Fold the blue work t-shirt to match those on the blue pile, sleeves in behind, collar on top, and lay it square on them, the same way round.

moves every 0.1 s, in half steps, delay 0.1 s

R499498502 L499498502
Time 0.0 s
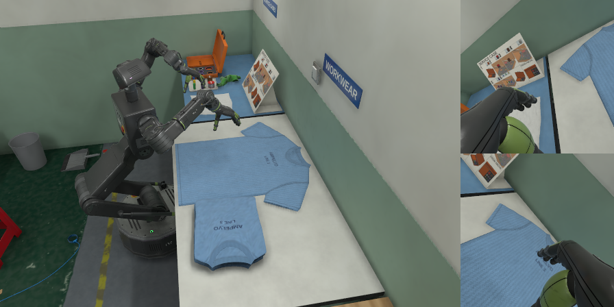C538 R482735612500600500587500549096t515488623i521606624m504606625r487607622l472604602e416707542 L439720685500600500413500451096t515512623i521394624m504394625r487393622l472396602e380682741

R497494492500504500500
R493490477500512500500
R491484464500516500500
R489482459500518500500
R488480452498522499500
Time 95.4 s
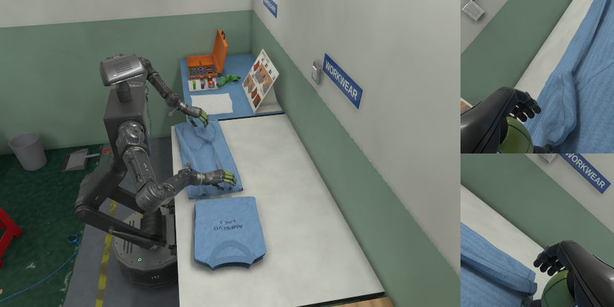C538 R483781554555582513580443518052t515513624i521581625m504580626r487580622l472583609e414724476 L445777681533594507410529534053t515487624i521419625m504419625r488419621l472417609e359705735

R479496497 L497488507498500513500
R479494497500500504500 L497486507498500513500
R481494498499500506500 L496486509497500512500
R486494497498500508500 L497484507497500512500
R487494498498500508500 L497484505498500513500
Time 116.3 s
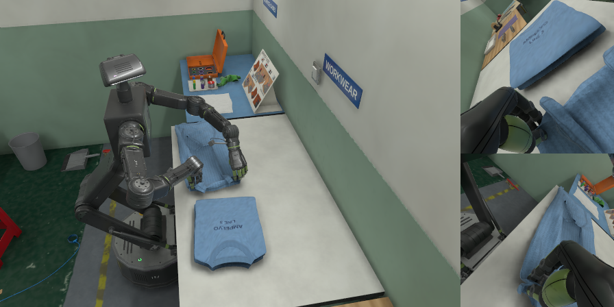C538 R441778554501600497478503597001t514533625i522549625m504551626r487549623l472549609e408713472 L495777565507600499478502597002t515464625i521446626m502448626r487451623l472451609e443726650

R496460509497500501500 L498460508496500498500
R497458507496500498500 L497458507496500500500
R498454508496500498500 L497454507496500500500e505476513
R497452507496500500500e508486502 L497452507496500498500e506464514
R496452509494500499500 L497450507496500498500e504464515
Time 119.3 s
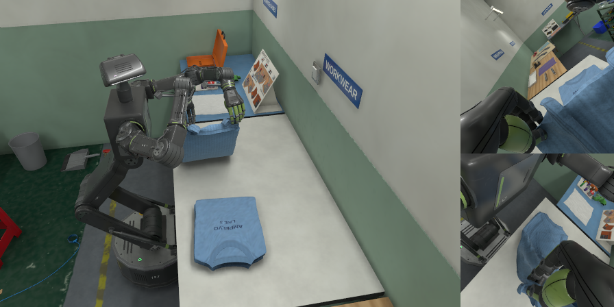C538 R438706565507595470479531593001t514533625i521549625m505551626r487549623l472549609e434685492 L492705576514594469479534592002t515463625i521445626m502447626r487451623l472451609e442695672

hold
R497498501
hold
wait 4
R497508507 L497506507498500499500e497500512
R494518513 L493516514e496506522
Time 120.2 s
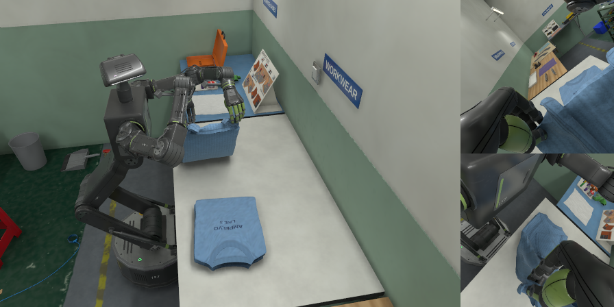C538 R438706565507595470479531593001t514533625i521549625m505551626r487549623l472549609e434685493 L492705576514594469479534592002t515463625i521445626m502447626r487451623l472451609e442695671

R493522519498500499500 L493522519e498520521
R494524522 L492526521497500501500e497520525
R493528523 L493528523e497524525
R490528524498500499500 L492528525498500499500e497526525
R491530527 L490530526498500499500e491524533
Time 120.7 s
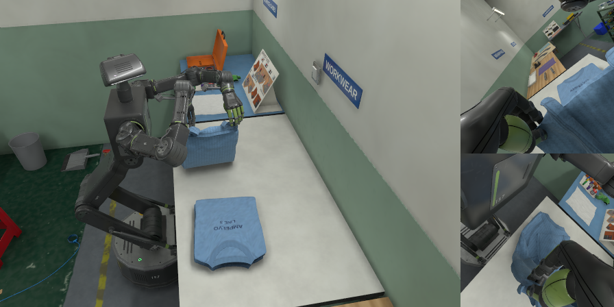C538 R437713570507595469479532592001t514533625i521549625m505550626r487549623l472549609e436686494 L491712581514593467479535591002t515463625i521445626m502447626r487451623l472451609e441699678

R490532529 L490530531496500498500
R491530533498500499500 L489530532
R490528535 L490528535496500500500
R488526539498500499500e522490528 L489526537
R489522541498500499500 L489524541496500498500
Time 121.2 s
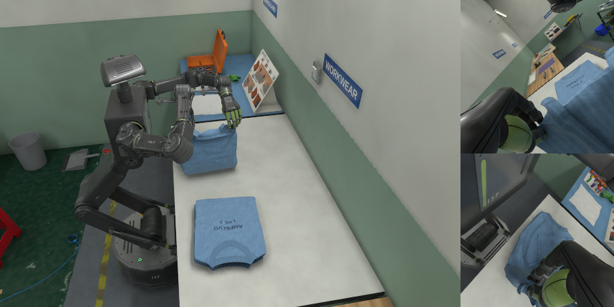C538 R435723580507594467479534592001t514533625i521549625m505550626r487549623l472549609e443685502 L489721591515592464479538590002t515463625i521445626m502447626r487451623l472451609e438708690

R488520543496500498500 L487520545496500498500
R486518547496500498500 L486518547496500500500
R486516551496500498500 L485514548494500499500
R485514553496500498500 L485514553494500499500
R485512553496500498500 L485512555494500499500
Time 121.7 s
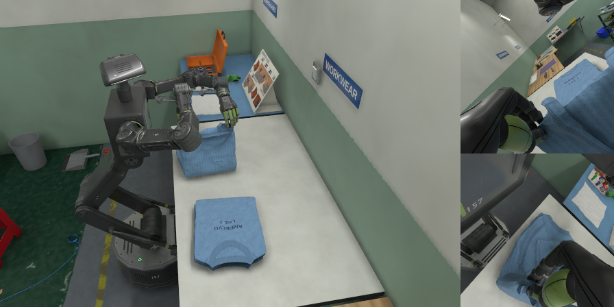C538 R432728592509593463479538590001t514533625i521548625m505550626r487549623l472549609e450682516 L486727603516590460479543588002t515463625i521445626m502447626r487451623l472451609e431715701

R485514555496500500500e520482565 L485514555494500499500
R485518557496500500500 L485518555494500499500
R485520555495500497500 L485520555494500499500
R484524557495500497500 L484524557495500497500
R484526557495500497500 L484526557496500498500e458520535
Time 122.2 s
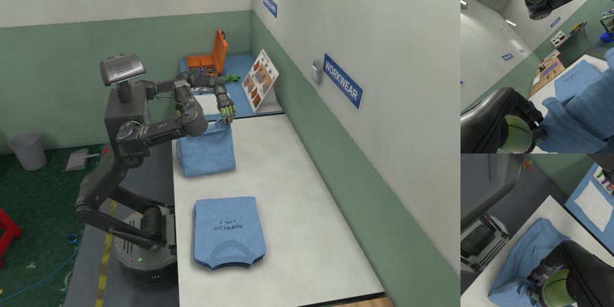C538 R428733608509590458480543588001t514533625i521548625m505550626r487549623l472549609e455678536 L483732619518587454480549585002t515463625i521445626m502447626r487451623l472451609e420723712

R485530557495500497500 L484530557496502500500e457520533
R486534556495500497500 L485532555494502499500
R485536553496500500500 L485536553494500499500
R486536551496500498500e498508568 L486536551494500499500
R486538547495500497500e495506566 L486538547494500499500
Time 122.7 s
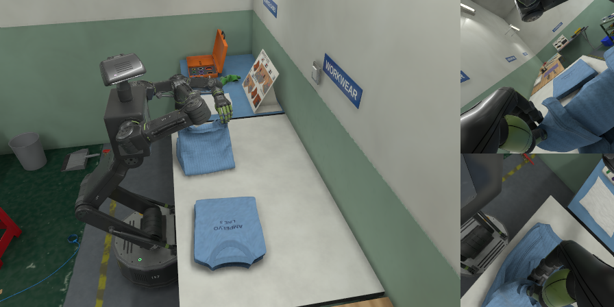C538 R425742622510588454480547586001t514533625i521548625m505550626r487549623l472549609e456679553 L479741633518585450481553583002t515463625i521445626m502447626r487451623l472451609e410729719

R488540543495500497500 L486540542494500499500
R489546541496500498500 L487544540496500500500
R490548539496500498500e505554554 L490546539496500498500
R490548535e510578549 L490548535495500497500
R489546532498500499500e505580545 L491548533494500499500
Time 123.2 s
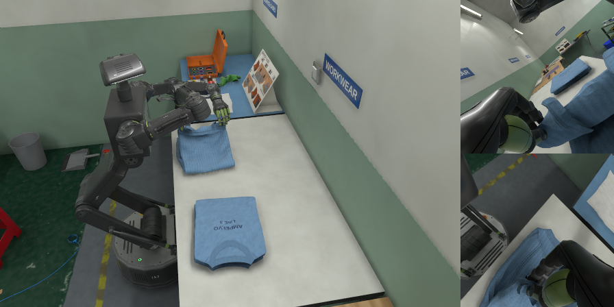C538 R422756635512585449481552583001t514533625i521548625m505550626r487549623l472549609e456691572 L476754646520581445482558579002t515463625i521445626m502447627r487451623l472451609e398737723

R490544529496500498500e499568539 L490546529496500500500
R492544525496500498500e495566538 L490542526496500498500
R492540521496500498500e492560530 L491538522496500498500
R494536517e492554525 L496536518e489516499
R495534515498500499500e492556521 L493534514497500501500e496506498
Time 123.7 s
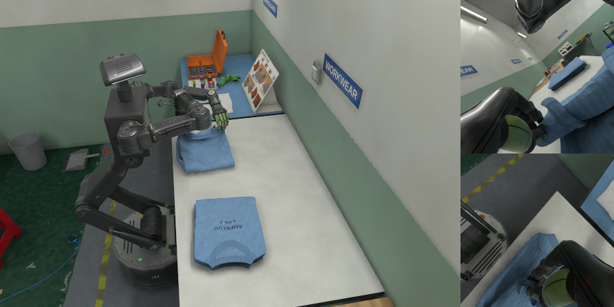C538 R420767641512583446482555581001t514533625i521548625m505550626r487549623l472549609e455705580 L474766653521579442482562577002t515463625i521445626m502447627r487451623l472451609e393741724

R496526513498500499500e489548519 L496524513e491508496
R495530511e489548517 L495530511498500499500e492518494
R496526509498500499500e489538514 L496526509
R495522506e490528511 L497520507498500499500
R497520505e492520512 L496518505
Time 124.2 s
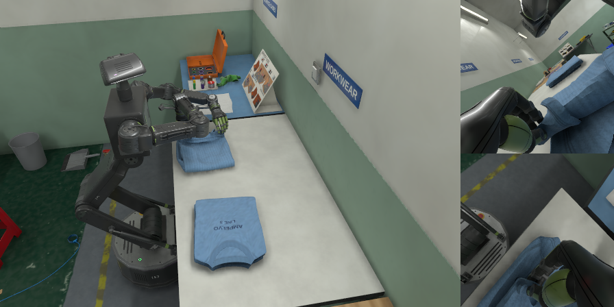C538 R420775645512582444482557580001t514533625i521548625m505550626r487549623l472549609e453718584 L474773656521577440482563575002t515463625i521445626m502447627r487451623l472451609e391744723

R498516504499498497500e491526509 L496518503
R496512503e491522509 L496514503
R497506501500500500500e495510506 L497506501498500499500
R498504499e496508503 L498502499
Re498500504
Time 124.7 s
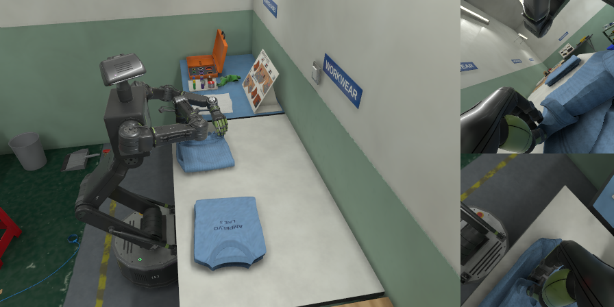C538 R419779647513582444482558580001t514533625i521548625m505550626r487549623l472549609e451724586 L473777658521576439483564574002t515463625i521445626m502447627r487451623l472451609e390747722

hold
hold
hold
hold
R497498496
R498498495 L500496496
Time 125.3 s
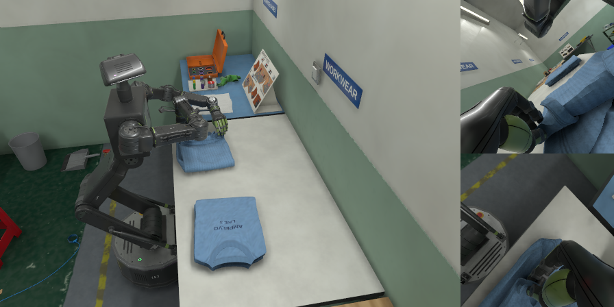C538 R419779647513582444482557580001t514533625i521548625m505550626r487549623l472549609e451724586 L473777658521576439483564575002t515463625i521445626m502447627r487451623l472451609e390747722

hold
L497498496
hold
hold
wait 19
R496500503 L499498502
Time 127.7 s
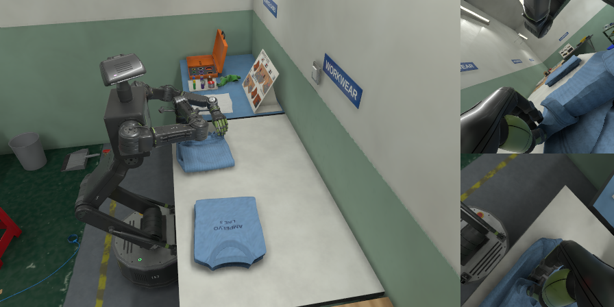C538 R419779646513582444482557580001t514533625i521548625m505550626r487549623l472549609e451724586 L473777657521576439483564575002t515463625i521445626m502447627r487451623l472451609e390747722

R497500507 L497500507
R497502512 L494504513497500501500
R495506515 L494506517
R494506517e485516517 L494506517496500498500
R495504515e485518517 L495504515
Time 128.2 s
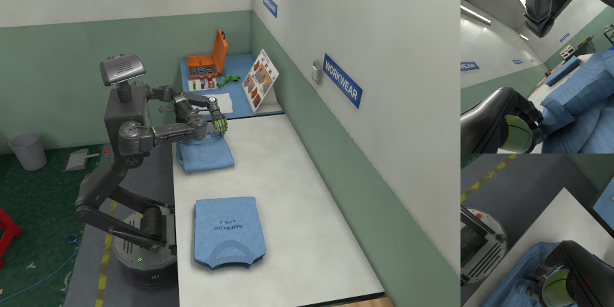C538 R418780650513582444482558580001t514533625i521548625m505550626r487549623l472549609e449725589 L472779661521575437483566573002t515463625i521445626m502447627r487451623l472451609e389747722

R494504513e487516514 L496504513498500499500
R496504509e488516512 L496504509
Re492510507
L498498499
hold
